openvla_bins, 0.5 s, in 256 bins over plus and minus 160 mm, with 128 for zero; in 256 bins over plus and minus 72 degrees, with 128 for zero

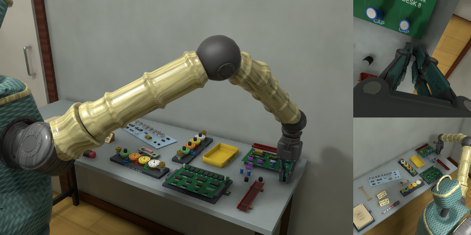R 416 223 1269, 0 92 38, 87 19 -46, 11. Base. Camera 715, 0 -93 -38

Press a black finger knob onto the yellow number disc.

102 81 114 128 129 128 14 128 128 128
